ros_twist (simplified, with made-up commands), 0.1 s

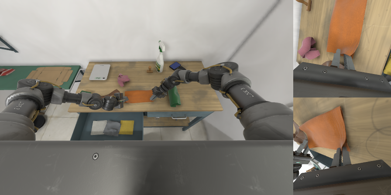R 527 -46 874, -13 56 -82, 4 -82 -57, 6. L 528 176 875, 60 -28 -75, -78 -1 -63, 13. Base. Head 0 59. Camera 119 0 1573, 52 0 -86, 0 -100 0

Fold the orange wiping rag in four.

right_twist: {linear: {x: -0.004, y: -0.009, z: 0.011}, angular: {x: 0.00, y: 0.00, z: 0.00}}
right_gripper: {position: 0.015}
left_twist: {linear: {x: -0.021, y: 0.003, z: 0.010}, angular: {x: -0.06, y: -0.06, z: -0.03}}
left_gripper: {position: 0.015}
cmd_vel: {linear: {x: 0.000, y: 0.000}, angular: {z: 0.00}}
head: {pan: 0.00, tilt: 0.00}
